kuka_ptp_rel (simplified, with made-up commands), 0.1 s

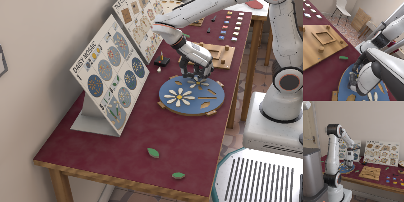R joints -7 10 110 -46 117 132, 414 -3 16, 2 0 -100, -96 -29 -2, 2, tips 25 48 155, 26 81 157, 9 62 97, -15 58 86, -30 57 79. Torso joints 321. Base. Camera 140 1365 969, 26 -75 -61, -95 -31 -3

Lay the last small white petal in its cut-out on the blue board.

PTP_REL {A1 0.03, A2 -0.39, A3 -0.48, A4 -0.76, A5 1.30, A6 -0.86}
GRIP(12.8)
SET_thumb({thumb_x 0.2, thumb_y -4.0, thumb_z 0.0})
SET_index({index_x 0.0, index_y 4.1, index_z 0.0})
SET_middle({middle_x 0.0, middle_y -1.0, middle_z 1.0})
SET_ring({ring_x 0.0, ring_y 1.0, ring_z 1.0})
SET_little({little_x -0.7, little_y 0.0, little_z 1.8})
